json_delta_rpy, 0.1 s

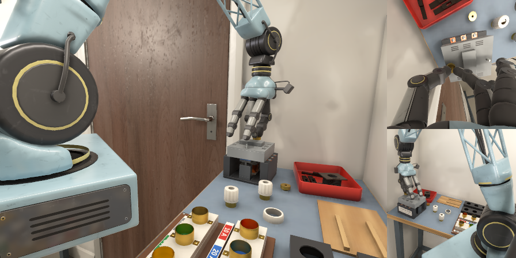R 641 77 141, -2 0 -100, -98 -17 2, 3, tips 0 -13 174, 30 107 171, 0 14 177, -30 106 171. Camera 88 -397 264, 53 83 -17, 84 -54 0

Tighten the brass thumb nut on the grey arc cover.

{"arm": {"grip": 0.16, "thumb": {"thumb_x": 0.0, "thumb_y": -2.2, "thumb_z": 0.4}, "index": {"index_x": 0.0, "index_y": 4.4, "index_z": -3.9}, "middle": {"middle_x": 0.0, "middle_y": 2.5, "middle_z": 0.3}, "ring": {"ring_x": 0.0, "ring_y": 1.5, "ring_z": -1.5}}}
